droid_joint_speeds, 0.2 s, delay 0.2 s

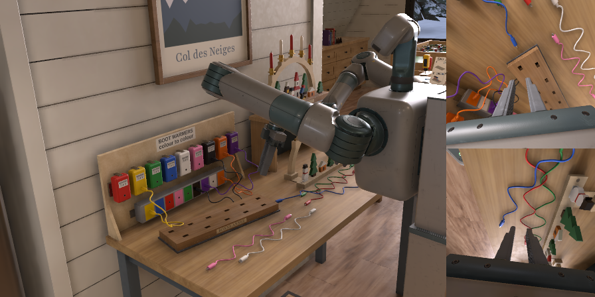R joints 104 33 -118 137 -92 94 11, 405 -258 111, 1 -44 -90, 100 -1 1, 26. L joints 110 15 -115 115 -88 82 -24, 525 80 146, 17 28 -94, -86 51 0, 26. Torso joints 680. Base. Camera -570 1235 784, 71 -63 -32, -67 -74 -5

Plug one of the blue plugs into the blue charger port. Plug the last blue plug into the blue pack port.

[-0.18, 0.15, -0.16, -0.05, -0.08, -0.02, 0.36, 0.79, -0.28, -0.17, -0.06, -0.21, -0.03, -0.11, 0.50, 0.79, -0.001, 0.000, 0.000, 0.00]
